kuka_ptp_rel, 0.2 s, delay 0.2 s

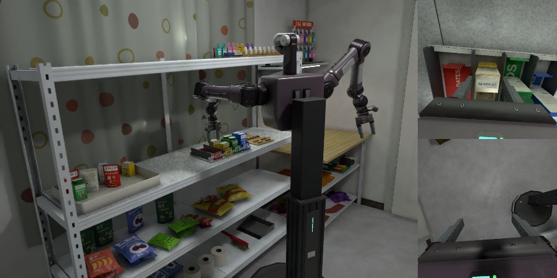R joints 9 137 -75 119 -38 14 78, 73 -592 126, -29 -9 -95, -20 98 -4, 110. L joints 95 35 -111 75 -72 10 149, 569 234 89, 1 -2 -100, 32 -95 2, 67. Torso joints 935. Base. Camera -1324 960 633, 91 -33 -26, -35 -93 -5

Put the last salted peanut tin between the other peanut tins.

R: PTP_REL {A1 -0.14, A2 -0.29, A3 0.22, A4 -0.35, A5 -0.15, A6 0.14, A7 0.00}
L: PTP_REL {A1 1.09, A2 2.04, A3 -0.74, A4 1.61, A5 0.19, A6 0.91, A7 -8.21}
